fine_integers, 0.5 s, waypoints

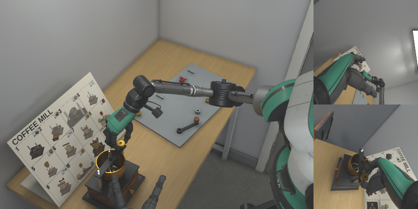R 579 -230 192, 3 0 -100, 80 60 2, 20, tips 14 29 124, 24 64 125, 7 65 124, -10 43 56, -22 42 51. L 498 57 396, -4 -98 17, -99 7 12, 96, tips 15 12 123, 21 -106 124, 4 -106 125, -13 -107 122, -28 -104 102. Base. Camera 448 534 1096, 1 -73 -69, -100 -1 0
57888,-23046,19201,13848,27901,166,2024,1423,2943,12381,2404,6445,12473,678,6488,12446,-1020,4309,5590,-2194,4189,5094,49797,5687,39619,10977,-10215,11578,9600,1506,1197,12309,2111,-10563,12425,399,-10617,12531,-1255,-10692,12153,-2811,-10437,10222,0,0,0

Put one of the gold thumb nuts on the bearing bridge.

57972,-23132,18962,25330,18266,313,522,1670,4133,12102,2265,5771,12285,580,5790,12248,-1056,4266,5552,-2154,4185,5087,49842,5711,39685,11000,-10211,11583,9600,1503,1195,12310,2112,-10563,12425,398,-10616,12531,-1257,-10692,12153,-2813,-10437,10222,24,-15,-5
